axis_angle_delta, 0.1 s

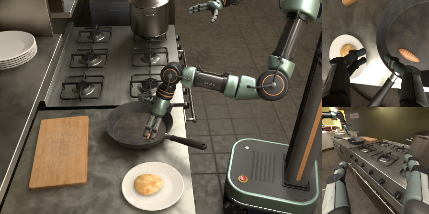R 486 -350 155, 46 88 -13, 89 -45 10, 126, tips 0 -75 146, 12 74 147, -12 74 147. L 504 528 96, 27 33 -90, 15 -94 -30, 41, tips 0 30 146, 12 -29 147, -12 -29 147. Camera 194 1445 974, 22 -75 -62, -96 -27 -1

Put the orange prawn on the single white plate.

right position: 0.0 0.0 0.0; rotation: 0.21 -0.92 0.33 0.1
left position: 1.1 -3.5 -0.4; rotation: -0.15 -0.24 0.96 17.2; thumb: 0.0 0.0 0.1; index: 0.0 0.0 0.1; middle: 0.0 0.0 0.1
